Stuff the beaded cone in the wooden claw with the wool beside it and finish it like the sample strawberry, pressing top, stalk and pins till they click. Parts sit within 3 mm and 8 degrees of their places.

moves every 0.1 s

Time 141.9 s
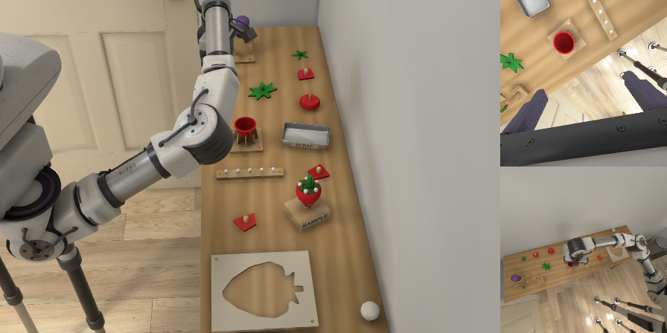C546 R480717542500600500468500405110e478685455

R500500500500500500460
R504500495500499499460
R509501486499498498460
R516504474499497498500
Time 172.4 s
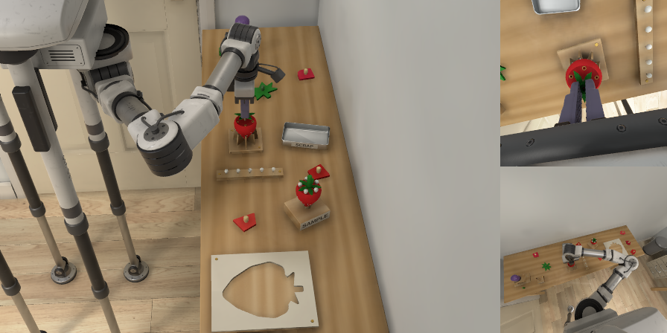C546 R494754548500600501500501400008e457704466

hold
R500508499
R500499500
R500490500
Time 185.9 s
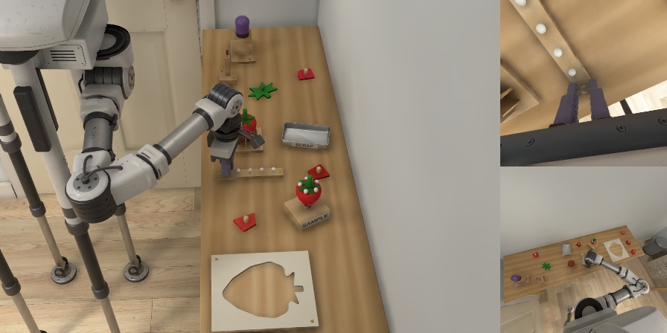C546 R483773516500600500474500403016e419725454

hold
hold
R500500500500500500484
hold
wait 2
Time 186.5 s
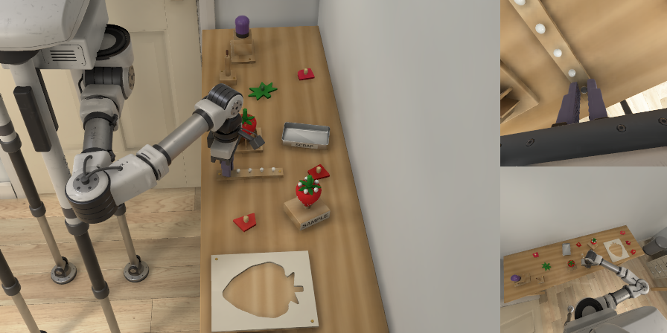C546 R483774516500600500474500403009e419725454

hold
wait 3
R500493500
R501485502
R505477509
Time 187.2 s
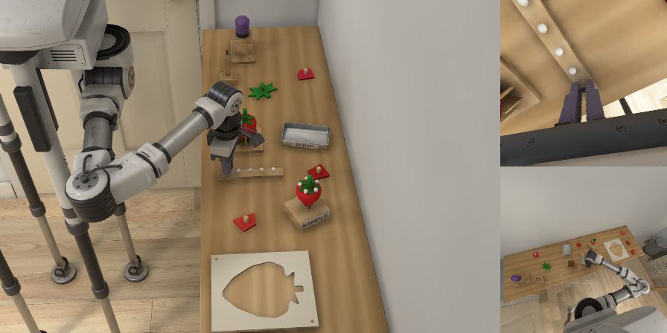C546 R484771516500600500474500403008e419724454

R509472517
R514467525
R516464529e538459509
R518463532e539454513
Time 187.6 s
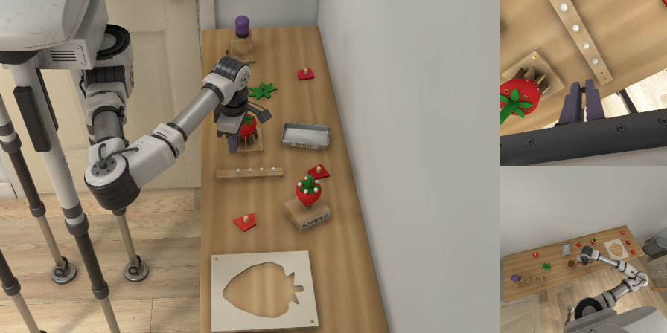C546 R488759525500600500474500403008e432714456

R519465533e539460516
R520469536
R520475537
R518492533
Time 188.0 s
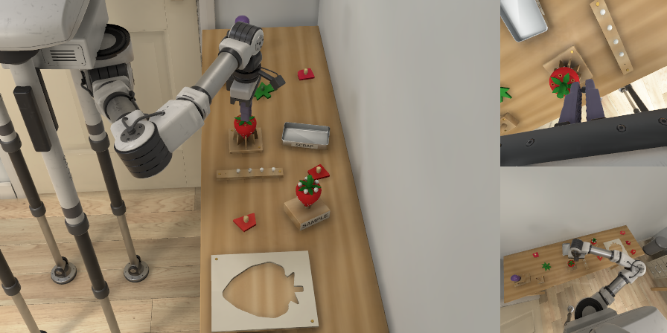C546 R496746539500600500474500403008e449700463

R515508527
R509518516
R504518507
R500511501
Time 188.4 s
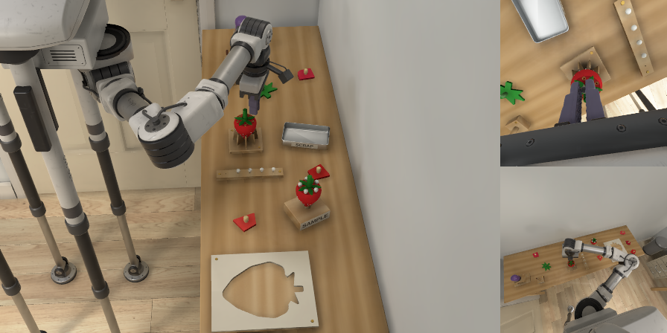C546 R500751547500600500474500403008e458700468

R500504500
hold
hold
R500504499
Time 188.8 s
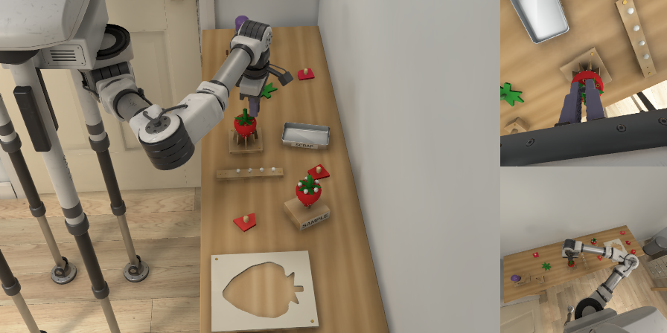C546 R500752547500600500474500403008e458701468

R500508499
R500510500
R500509500
R500508500
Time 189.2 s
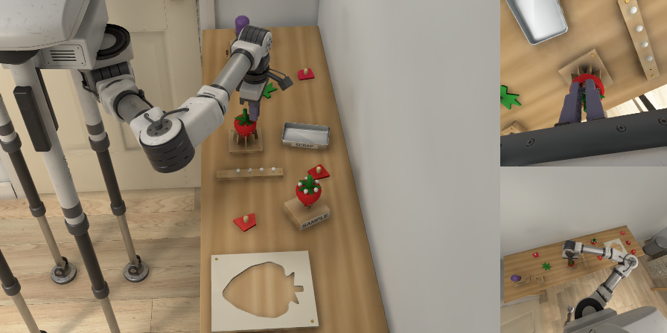C546 R500755547500600500474500403008e458703467

R500507500
R500507500
R500507500
R500508500
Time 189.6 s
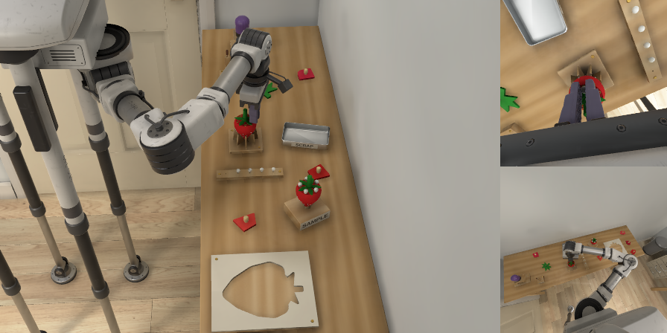C546 R500757547500600500474500403008e458704467

R500509500
hold
hold
R500503500
R500500500500500501510
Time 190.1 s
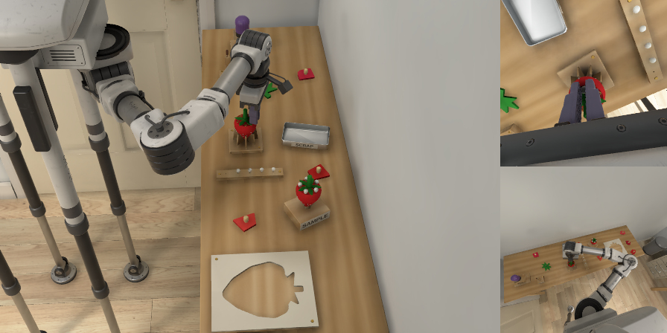C546 R500758547500600500474500403008e458704467

R500499500500500501508
hold
hold
hold
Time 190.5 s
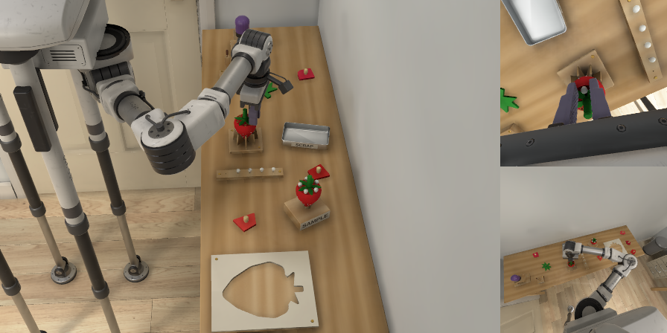C546 R500758547500600500474500403016e458704467

hold
R500499500
R500493500
R499484499500502500500
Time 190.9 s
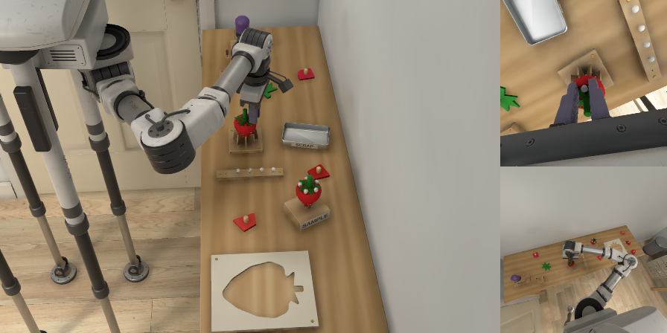C546 R500756547499600500474500403016e458703467

R498472494500507500500
R495466486500513500500
R489481471500517500500
R484504457500518500500
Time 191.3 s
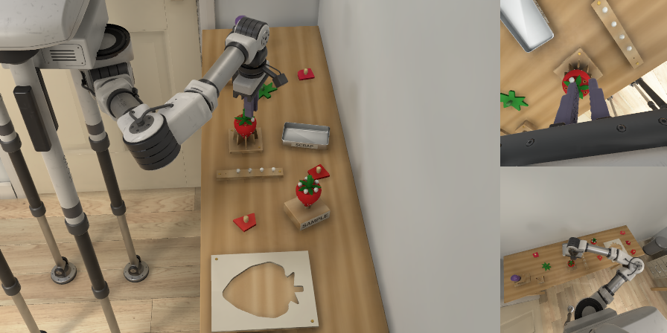C546 R497747539500600500457500410016e451698465

R482526453500518500500
R484537456499518500500
R486543463499518501500
R488543469500518500500
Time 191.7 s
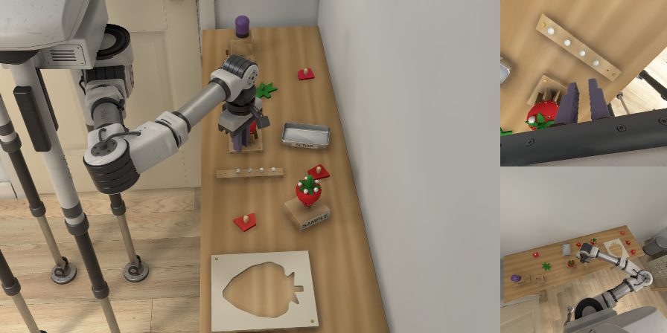C546 R491761522500600500436500423016e432706457

R491536479500518500500
R495526488499517500500
R498514496499510500500
R500505499500504500500
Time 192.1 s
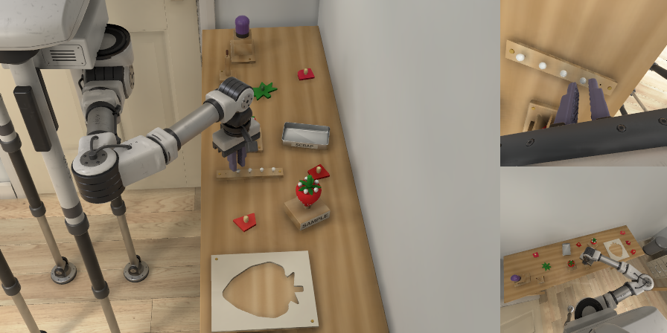C546 R489771518500600500423500437016e425711455

hold
hold
hold
R500503501
R499506501
